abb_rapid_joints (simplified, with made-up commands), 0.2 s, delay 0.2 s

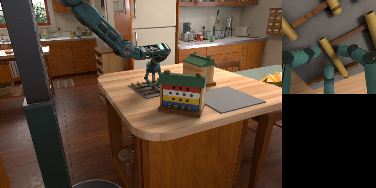R joints -8 37 53 37 -106 69, 530 125 950, 0 0 -100, 56 -83 0, 36, tips 0 -26 152, 23 13 153, -22 13 153. Torso joints 834. Base. Camera -23 -971 1377, 36 86 -37, 92 -40 -3
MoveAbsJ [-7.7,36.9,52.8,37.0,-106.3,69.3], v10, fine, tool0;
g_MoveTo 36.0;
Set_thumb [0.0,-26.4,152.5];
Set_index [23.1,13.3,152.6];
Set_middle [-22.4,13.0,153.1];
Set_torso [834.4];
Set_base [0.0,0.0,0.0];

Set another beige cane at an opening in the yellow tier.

MoveAbsJ [-7.6,37.2,49.9,36.7,-104.0,67.5], v60, fine, tool0;
g_MoveTo 17.6;
Set_thumb [0.0,-22.4,152.3];
Set_index [18.1,10.2,151.5];
Set_middle [-16.3,9.7,151.8];
